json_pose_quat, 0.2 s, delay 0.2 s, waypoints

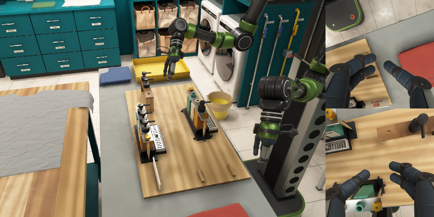R 598 -154 216, 27 5 -96, -8 -99 -7, 34, tips 0 -26 145, 12 24 147, -12 25 147. L 420 422 200, -1 -4 -100, 41 91 -4, 13, tips 0 15 146, 12 -15 147, -12 -15 146. Base. Camera 856 943 835, -16 -79 -59, -98 21 -1
{"right": {"position": [0.598, -0.154, 0.216], "rotation": [0.030, -0.989, 0.046, -0.137], "gripper": 0.034, "thumb": [0.000, -0.026, 0.145], "index": [0.012, 0.024, 0.147], "middle": [-0.012, 0.025, 0.147]}, "left": {"position": [0.420, 0.422, 0.200], "rotation": [0.000, -0.211, -0.977, 0.022], "gripper": 0.013, "thumb": [0.000, 0.015, 0.146], "index": [0.012, -0.015, 0.147], "middle": [-0.012, -0.015, 0.146]}, "base": [0.000, 0.000, 0.000]}

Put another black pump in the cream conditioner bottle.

{"right": {"position": [0.674, -0.238, 0.218], "rotation": [0.002, -0.999, 0.045, -0.027], "thumb": [0.000, -0.027, 0.145], "index": [0.012, 0.025, 0.147]}, "left": {"thumb": [0.000, 0.016, 0.146], "middle": [-0.012, -0.015, 0.147]}}
